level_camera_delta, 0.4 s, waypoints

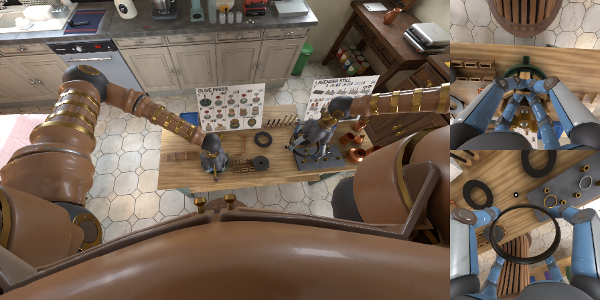R 416 720 371, 0 100 0, 37 0 -93, 140, tips 0 -79 179, 79 0 179, 0 80 179, -80 0 179. L -57 815 283, 0 100 3, -59 2 -80, 7, tips 0 13 177, 11 2 176, -2 -14 177, -12 -3 178. Base. Camera 1742, 0 91 42, 100 0 0

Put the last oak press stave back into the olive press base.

R500500500500500500485t499518499i466502496m498463495r536504495 L500502502498500499493t496473480i469479475m508536471r539521466 B500500500
